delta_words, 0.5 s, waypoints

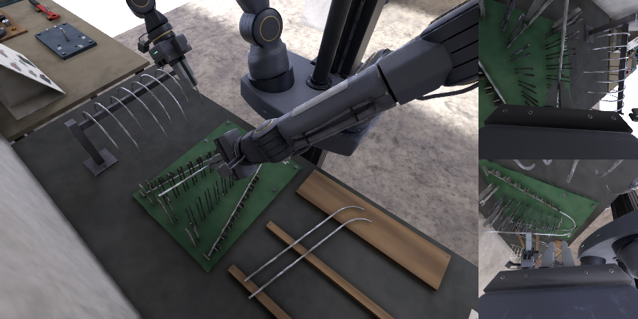R -141 458 598, 47 78 -41, 39 24 89, 12. L -75 557 395, -63 73 28, -45 -63 63, 4. Base. Camera 684, -1 81 59, 100 1 0

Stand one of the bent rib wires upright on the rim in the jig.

R right 0 L right 1 down 21 away 3 tipaway 1 tipright 1 close 4 B500500500
